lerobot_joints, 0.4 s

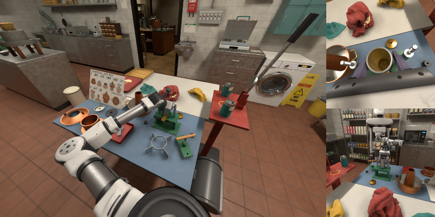R joints -70 83 86 114 117 57 -32, 829 53 194, 67 -21 -71, -30 -95 0, 66. Torso joints 592. Base. Head 7 41. Camera 254 10 672, 75 9 -66, 12 -99 0
{"j1.pos": -69.6, "j2.pos": 83.1, "j3.pos": 85.5, "j4.pos": 114.2, "j5.pos": 116.6, "j6.pos": 57.2, "j7.pos": -31.7, "grip.pos": 60, "t1.pos": 592.0, "forward.pos": 0.0, "left.pos": 0.0, "turn_left.pos": 0.0, "pan.pos": 7.0, "tilt.pos": 41.0}

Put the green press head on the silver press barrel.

{"j1.pos": -70.3, "j2.pos": 83.3, "j3.pos": 85.2, "j4.pos": 114.9, "j5.pos": 116.2, "j6.pos": 57.4, "j7.pos": -31.7, "grip.pos": 60, "t1.pos": 591.9, "forward.pos": 0.0, "left.pos": 0.0, "turn_left.pos": 0.0, "pan.pos": 7.1, "tilt.pos": 41.0}
